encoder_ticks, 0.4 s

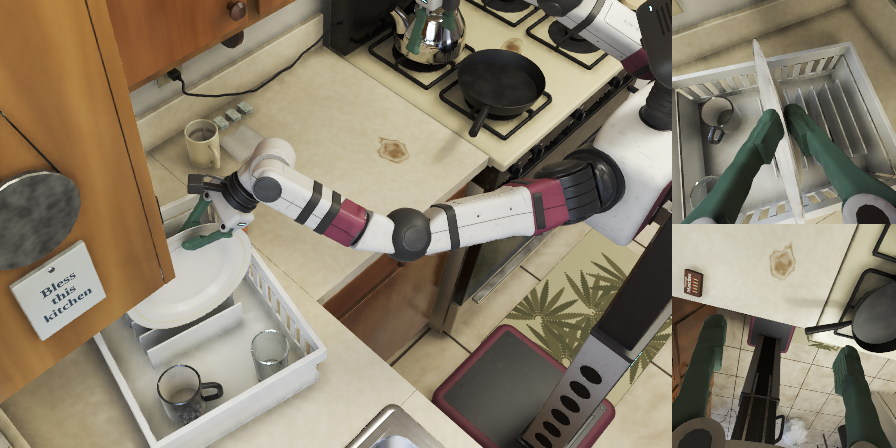R joints 110 3 12 -156 115 -156, 526 33 368, 0 0 -100, 0 -100 0, 100. L joints 48 76 47 -150 76 45, 493 696 312, 34 64 -69, 94 -26 21, 3. Torso joints 855. Camera -165 1059 1295, 41 -45 -79, -71 -70 4
3297,2085,2181,270,3355,278,100,2589,2910,2581,345,2916,2557,3,855

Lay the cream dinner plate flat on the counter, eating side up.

3297,2085,2183,270,3355,279,100,2584,2922,2607,353,2935,2566,0,855
